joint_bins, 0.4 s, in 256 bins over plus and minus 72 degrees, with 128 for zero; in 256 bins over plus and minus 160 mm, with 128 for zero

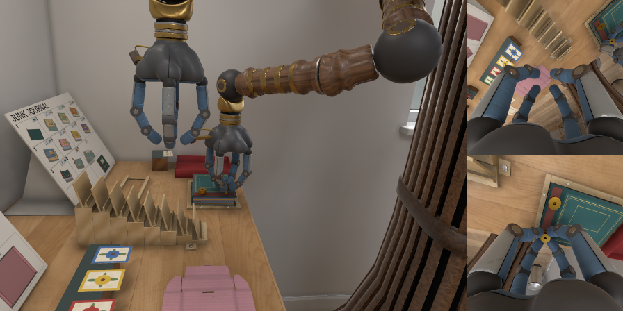R joints -90 62 118 114 127 79 -112, 468 -56 71, 0 -1 -100, -22 -97 1, 17, tips 0 -18 178, 18 -1 178, 0 19 178, -19 0 177. L joints 45 106 -120 124 -93 56 4, 541 201 269, 0 0 -100, 29 -96 0, 36, tips 0 28 179, 28 0 179, 0 -28 178, -27 0 179. Torso joints 504. Base. Camera 318 795 434, 15 -94 -30, -98 -18 6

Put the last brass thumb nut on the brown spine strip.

128 127 129 126 130 127 128 3 128 128 128 128 128 128 128 128 128 127 127 128 128 128 128 128 128 128 128 47 128 128 128 128 128 128 128 128 128 128 128 128 128 128 128 128
